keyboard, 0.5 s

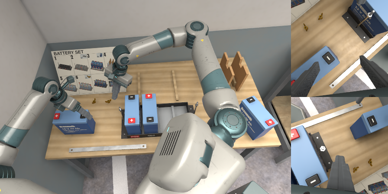R -211 848 564, -29 94 -20, -84 -15 52, 0. L -366 832 466, 18 98 11, 86 -10 -51, 103. Base. Camera 1072, -5 84 55, 100 6 0

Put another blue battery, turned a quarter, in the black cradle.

R> a82 f17 s46 i14 q17 j7 L> a84 f13 w16 k7 q19 l1 z22
